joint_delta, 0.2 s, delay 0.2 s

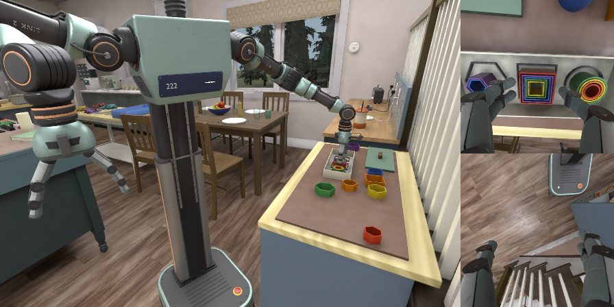R joints -19 111 130 -86 62 133, 363 -367 309, 0 0 -100, 0 100 0, 126, tips 0 -75 146, 12 74 147, -12 74 147. L joints -19 65 55 81 -60 79, 259 717 59, 1 1 -100, 43 -90 0, 68, tips 0 43 145, 12 -42 146, -12 -42 146. Torso joints 842. Base. Camera 849 -337 534, -78 51 -36, 56 83 -5

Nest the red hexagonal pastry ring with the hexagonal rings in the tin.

R498505499503496499500i500500500m500500500 L607473539395408574502t500501500i500499500m500499500 B500500500
